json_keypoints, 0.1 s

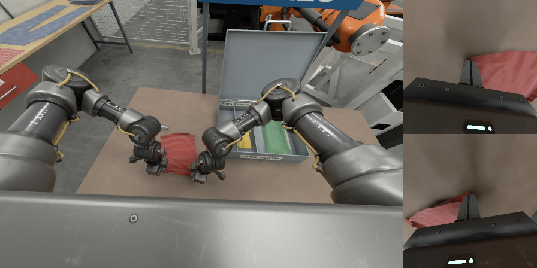R 303 43 841, 4 34 -94, -99 12 0, 2. L 321 199 841, -1 -1 -100, 99 -12 -1, 2. Base. Head 2 58. Camera 118 3 1491, 53 2 -85, 4 -100 0
{"right": {"points": [297.5, 2.6, 953.2, 313.5, 42.1, 840.5, 291.7, 44.8, 840.5]}, "left": {"points": [321.7, 199.7, 960.8, 331.5, 197.7, 840.8, 309.9, 200.2, 840.9]}, "base": [0.0, 0.0, 0.000], "head": [0.036, 1.013]}

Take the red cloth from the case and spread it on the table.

{"right": {"points": [298.8, 1.7, 953.1, 322.7, 40.1, 840.2, 283.1, 45.0, 840.5]}, "left": {"points": [322.0, 199.7, 960.8, 340.6, 196.8, 840.6, 301.1, 201.4, 841.0]}, "head": [0.038, 1.013]}
